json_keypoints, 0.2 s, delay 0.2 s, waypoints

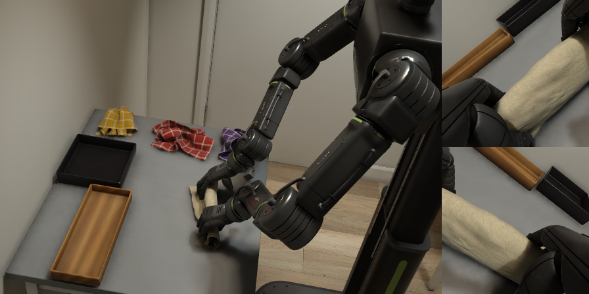R 396 -28 17, -9 12 -99, 100 1 -8, 76, tips 12 -4 105, 18 83 106, 4 87 105, -11 83 102, -23 81 89. L 390 94 17, 2 -12 -99, -100 -1 -2, 12, tips 15 -27 105, 18 -52 105, 3 -51 105, -11 -48 103, -24 -48 92. Base. Camera 336 1093 1111, 5 -78 -63, -98 -15 11
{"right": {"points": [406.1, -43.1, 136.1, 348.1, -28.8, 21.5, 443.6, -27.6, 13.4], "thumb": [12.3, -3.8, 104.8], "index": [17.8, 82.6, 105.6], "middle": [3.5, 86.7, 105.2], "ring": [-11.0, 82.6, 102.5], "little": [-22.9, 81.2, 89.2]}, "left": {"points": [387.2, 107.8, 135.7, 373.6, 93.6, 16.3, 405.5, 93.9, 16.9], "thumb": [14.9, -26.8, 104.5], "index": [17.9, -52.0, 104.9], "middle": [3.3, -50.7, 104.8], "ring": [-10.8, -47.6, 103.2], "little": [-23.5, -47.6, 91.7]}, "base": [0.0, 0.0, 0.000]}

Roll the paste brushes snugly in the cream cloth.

{"right": {"points": [408.5, -43.7, 134.1, 349.3, -29.3, 20.0, 445.4, -28.5, 11.0], "thumb": [12.4, -4.2, 104.8], "index": [17.7, 82.7, 105.6], "middle": [2.6, 86.8, 105.2], "ring": [-11.0, 83.2, 102.4], "little": [-23.1, 83.2, 88.1]}, "left": {"points": [387.5, 108.1, 134.9, 379.7, 94.0, 15.6, 399.7, 94.2, 16.0], "thumb": [13.5, -38.8, 101.0], "index": [17.6, -45.3, 102.9], "middle": [3.5, -49.9, 104.2], "ring": [-10.5, -45.6, 102.5], "little": [-23.5, -47.4, 91.6]}, "base": [0.4, 0.5, 0.000]}
